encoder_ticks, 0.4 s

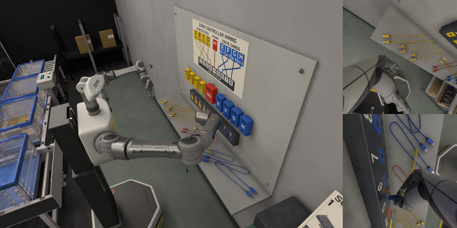R joints 84 57 -88 88 -78 41 -7, 716 -77 935, 59 74 -32, -20 -24 -95, 2, tips 16 38 134, 17 63 135, 7 49 67, -11 47 60. L joints 10 86 -5 92 -61 89 -109, 463 408 990, -24 -89 -38, -37 -28 89, 104, tips 9 10 133, 25 -112 135, 6 -113 135, -11 -113 131. Torso joints 632. Base. Camera 160 -1030 1856, 24 76 -60, 93 -37 -10
3009,2695,1050,3051,1158,2518,1971,2,16,38,134,17,63,135,7,49,67,-11,47,60,2164,3030,1991,3096,1359,3059,808,104,9,10,133,25,-112,135,6,-113,135,-11,-113,131,632,0,0,2048

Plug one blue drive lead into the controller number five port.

3012,2692,1048,3048,1142,2516,1952,1,15,61,125,21,41,126,7,49,67,-11,46,60,2164,3029,1991,3096,1359,3059,808,104,9,10,133,25,-112,135,7,-113,135,-11,-113,131,632,0,0,2048
